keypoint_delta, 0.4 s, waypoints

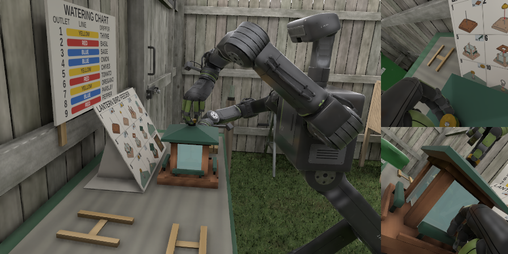R 29 403 1081, -24 81 -53, -34 -58 -74, 25, tips 16 20 107, 16 75 107, 6 43 74, -10 41 66, -21 39 60. L 16 237 974, 0 100 2, 57 -1 82, 22, tips 15 -24 124, 24 -62 126, 7 -61 125, -10 -40 59, -21 -39 53. Base. Camera 1271, 1 26 97, 100 -4 0

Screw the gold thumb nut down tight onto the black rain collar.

R500509500497493492507511513i501490500m500500500l500500500 L498501502505499468499499529t501484496i498510497m499508497r500499498l500499498 B500500500
